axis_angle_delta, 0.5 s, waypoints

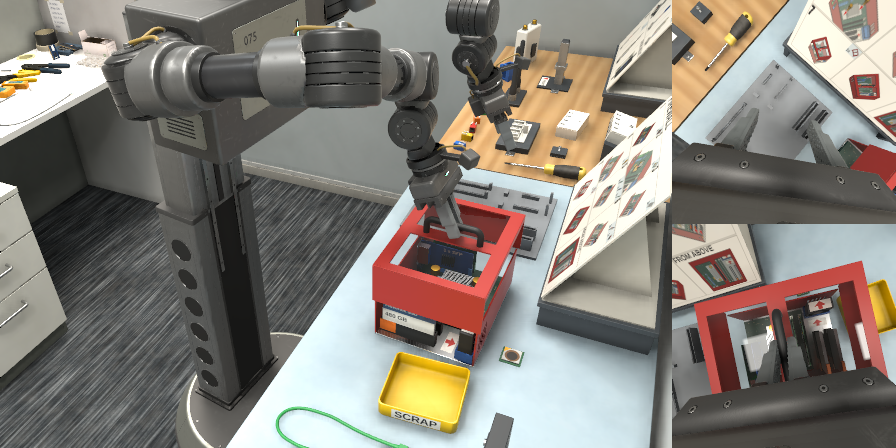R 528 -26 195, 42 3 -91, 8 -100 0, 11. L 491 318 213, 33 23 -91, 57 -82 0, 68. Base. Camera 853 -891 857, -45 68 -58, 84 54 -3

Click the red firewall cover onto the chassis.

right position: -0.1 0.1 -0.4; gripper: 0.0
left position: -0.1 0.0 0.0
base: 0.0 0.0 0.0
